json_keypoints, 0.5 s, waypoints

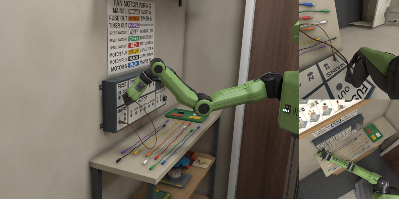R 691 -460 275, 25 -82 -51, 66 53 -53, 1, tips 17 34 107, 19 56 108, 7 44 64, -10 42 57. Base. Camera 1205 846 647, -42 -87 -25, -90 43 2
{"arm": {"points": [660.1, -361.6, 336.3, 683.7, -465.7, 280.7, 697.5, -454.6, 269.6], "thumb": [17.3, 34.1, 106.5], "index": [18.9, 55.7, 108.4], "middle": [6.6, 44.3, 63.8], "ring": [-10.1, 42.4, 56.9]}, "base": [0.0, 0.0, 0.000]}

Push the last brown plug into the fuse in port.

{"arm": {"points": [668.0, -366.6, 341.4, 690.8, -469.5, 283.2, 703.9, -458.7, 272.7], "thumb": [17.5, 38.2, 104.6], "index": [19.6, 51.8, 106.4], "middle": [6.5, 44.8, 63.1], "ring": [-10.2, 42.3, 57.0]}}
